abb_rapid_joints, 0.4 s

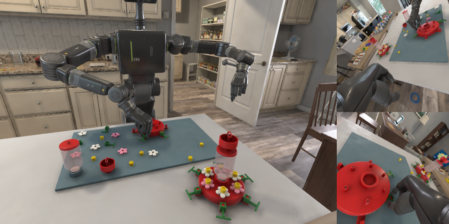R joints 73 41 -99 101 67 -36 9, 445 -74 39, 0 0 -100, 52 86 0, 4, tips 15 34 124, 15 60 126, 7 45 64, -10 42 57, -22 42 52. L joints 36 85 -41 100 108 -55 -40, 412 413 164, 0 -1 -100, -70 71 -1, 16, tips 15 -25 125, 15 -69 125, 6 -43 74, -10 -41 65, -22 -39 60. Torso joints 332. Base. Camera 1160 -195 462, -87 29 -39, 31 95 2
T_ROB_R: MoveAbsJ [73.3,40.8,-99.2,101.3,66.8,-36.1,8.6], vmax, fine, tool0;
T_ROB_R: g_MoveTo 3.8;
T_ROB_R: Set_thumb [15.4,33.6,124.4];
T_ROB_R: Set_index [15.5,60.1,125.9];
T_ROB_R: Set_middle [6.6,44.8,64.4];
T_ROB_R: Set_ring [-10.3,42.5,57.2];
T_ROB_R: Set_little [-21.6,41.5,52.1];
T_ROB_L: MoveAbsJ [36.0,84.9,-40.8,100.0,108.3,-54.8,-40.5], vmax, fine, tool0;
T_ROB_L: g_MoveTo 16.2;
T_ROB_L: Set_thumb [14.7,-24.9,124.7];
T_ROB_L: Set_index [15.0,-68.8,125.2];
T_ROB_L: Set_middle [6.4,-43.4,74.3];
T_ROB_L: Set_ring [-10.1,-40.7,65.5];
T_ROB_L: Set_little [-21.6,-39.3,59.6];
Set_torso [331.7];
Set_base [0.0,0.0,0.0];

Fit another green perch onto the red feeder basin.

T_ROB_R: g_MoveTo 7.1;
T_ROB_R: Set_thumb [15.4,30.8,124.5];
T_ROB_R: Set_index [15.6,62.8,126.0];
T_ROB_R: Set_middle [6.5,44.7,64.3];
T_ROB_R: Set_ring [-10.4,42.7,56.8];
T_ROB_R: Set_little [-20.9,40.8,52.8];
T_ROB_L: g_MoveTo 16.1;
T_ROB_L: Set_thumb [14.8,-24.9,124.8];
T_ROB_L: Set_index [14.4,-69.3,125.2];
T_ROB_L: Set_middle [6.3,-43.7,73.9];
T_ROB_L: Set_ring [-10.2,-40.8,65.6];
T_ROB_L: Set_little [-20.7,-39.3,58.9];
Set_base [-0.1,-0.1,0.0];
